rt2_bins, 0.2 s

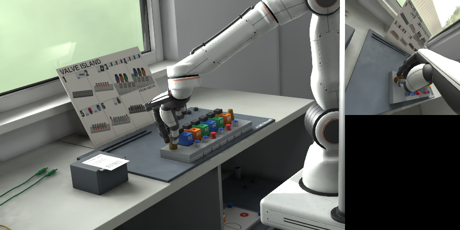R 507 146 77, 7 -25 -97, 89 -42 17, 7, tips 20 50 176, 34 76 178, 8 81 179, -15 61 80, -31 59 72. Base. Camera -564 1422 656, 61 -74 -29, -78 -62 -8

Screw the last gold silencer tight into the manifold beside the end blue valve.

0 129 128 128 137 108 49 255 128 128 128 128 128 128 128 128 128 128 128 128 128 128 128 128 128 128
